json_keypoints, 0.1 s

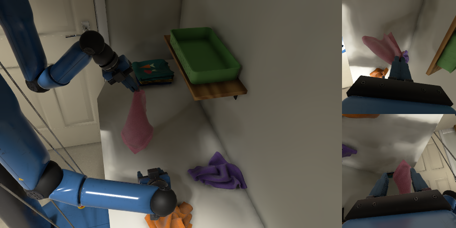R 418 -169 968, 1 79 -62, -100 1 0, 60. L 411 90 1158, 54 0 -84, 84 -1 54, 4. Base. Camera 304 -658 1759, 24 68 -70, 96 -27 7
{"right": {"points": [417.5, -263.6, 1041.9, 458.4, -169.7, 967.7, 378.4, -169.0, 967.6]}, "left": {"points": [345.8, 90.2, 1259.2, 421.1, 89.8, 1165.0, 400.9, 89.9, 1152.0]}, "base": [0.0, 0.0, 0.000]}

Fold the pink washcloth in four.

{"right": {"points": [417.3, -263.8, 1041.7, 458.2, -169.9, 967.5, 378.2, -169.2, 967.4]}, "left": {"points": [345.6, 90.2, 1259.3, 420.8, 89.8, 1165.0, 401.0, 90.0, 1152.2]}, "base": [0.0, -0.1, 0.000]}
